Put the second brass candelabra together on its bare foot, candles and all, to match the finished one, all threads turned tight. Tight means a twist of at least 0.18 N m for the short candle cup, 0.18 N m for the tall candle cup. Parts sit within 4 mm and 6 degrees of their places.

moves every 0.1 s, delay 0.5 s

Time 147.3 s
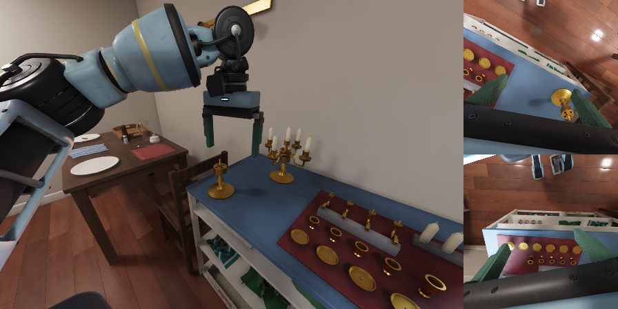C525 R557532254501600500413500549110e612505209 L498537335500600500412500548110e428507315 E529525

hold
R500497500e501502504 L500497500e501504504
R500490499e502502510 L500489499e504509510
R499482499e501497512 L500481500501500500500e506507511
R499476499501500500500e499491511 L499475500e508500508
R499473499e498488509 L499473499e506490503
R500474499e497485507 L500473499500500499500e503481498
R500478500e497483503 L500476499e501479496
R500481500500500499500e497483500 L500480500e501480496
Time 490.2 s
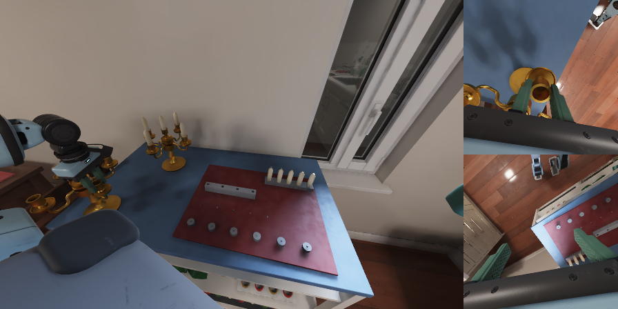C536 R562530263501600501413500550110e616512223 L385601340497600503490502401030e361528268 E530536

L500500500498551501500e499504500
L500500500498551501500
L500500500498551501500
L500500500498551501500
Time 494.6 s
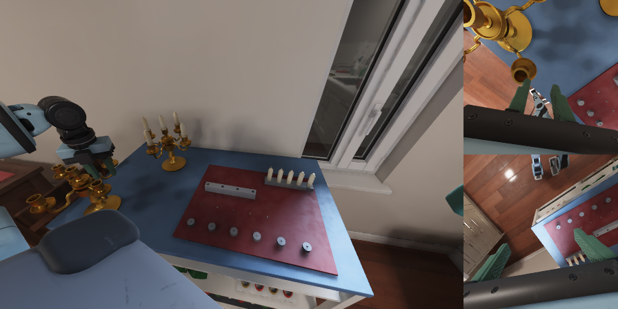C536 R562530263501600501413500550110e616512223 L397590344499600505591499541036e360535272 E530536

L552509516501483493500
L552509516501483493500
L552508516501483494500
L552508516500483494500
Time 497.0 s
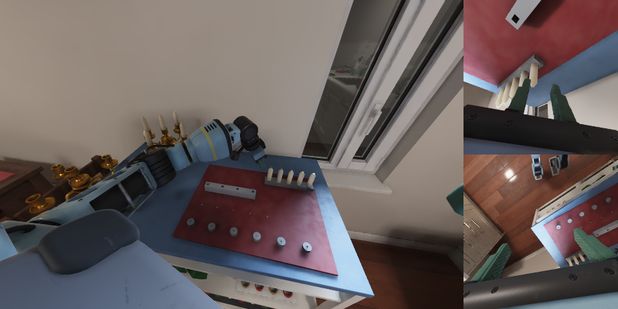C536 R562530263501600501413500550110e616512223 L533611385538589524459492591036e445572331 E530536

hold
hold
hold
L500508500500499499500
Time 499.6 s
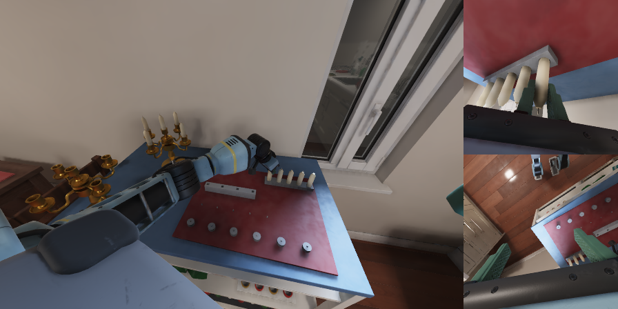C536 R562530263501600501413500550110e616512222 L547626389543586528446499584021e462577326 E530536

L476475497498495500500
L464481496496491501500
L455487495495489502500
L450490494495488502500
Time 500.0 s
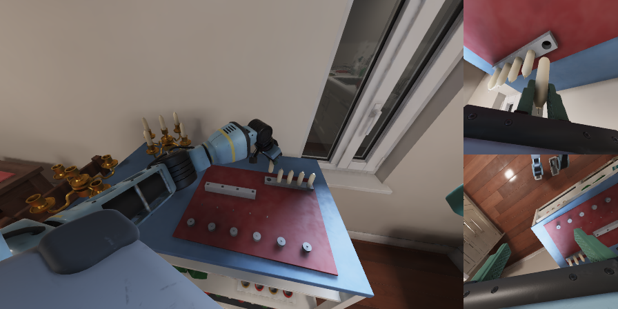C536 R562530263501600501413500550110e616512223 L546611389543586528446500584021e460571329 E530536

L447491494495488502500
L447491494495488502500e457496499
L447491494496488502500
L447491493496488502500
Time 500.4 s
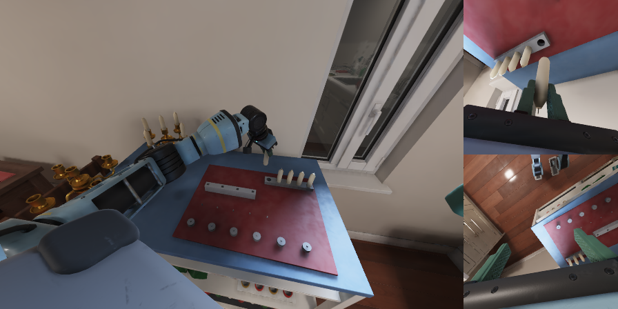C536 R562530263501600501413500550110e616512223 L536599388540587529440501580021e450568331 E530536

L447492493496488502500
L448491494496488502500
L448491494497487502500
L447491494497487502500
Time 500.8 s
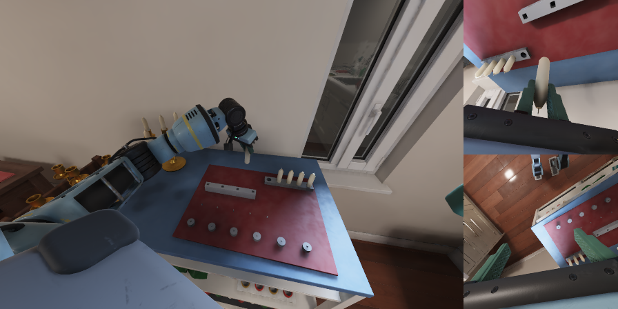C536 R562530263501600501413500550110e616512223 L514595385533590530426505568021e432567332 E530536

L447491494497488502500
L448491493498488502500e463487483
L448490494498487501500
L448490494498487501500
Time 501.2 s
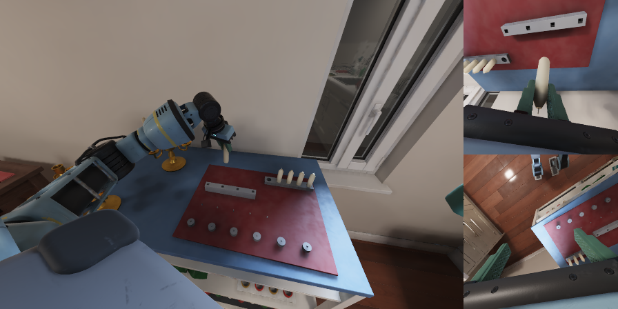C536 R562530263501600501413500550110e616512223 L491591382525592530415506553021e415566329 E530536

L447491494498487502500
L448490494499488502500
L448490493499488502500
L448490493499487501500
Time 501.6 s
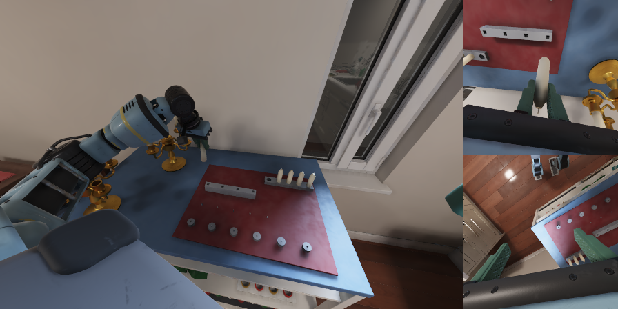C536 R562530263501600501413500550110e616512223 L468586379517593531407505536021e398561322 E530536

L448490494500487501500
L448490494500488502500
L449490494500488502500
L448490494501487501500
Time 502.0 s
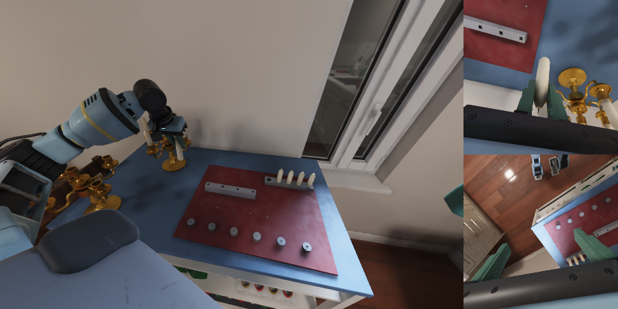C536 R562530263501600501413500550110e616512223 L445582376509594532402504517021e384555312 E530536

L448490494501487501500e484483471
L448490493501487502500e487487473
L448490493501488501500e489488474
L448489494502488501500
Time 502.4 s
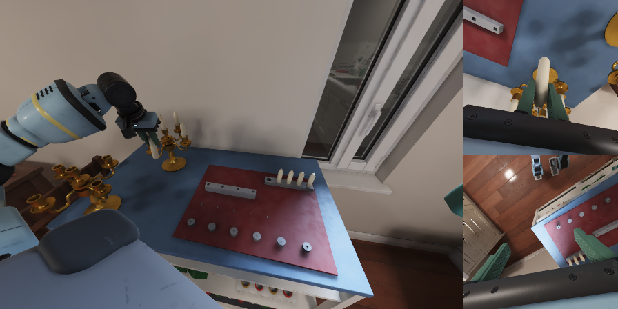C536 R562530263501600501413500550110e616512223 L422578373501595532400502498021e372547300 E530536

L448492494502487502500
L447494494502487502500
L447496494502487501500
L448499494503487501500
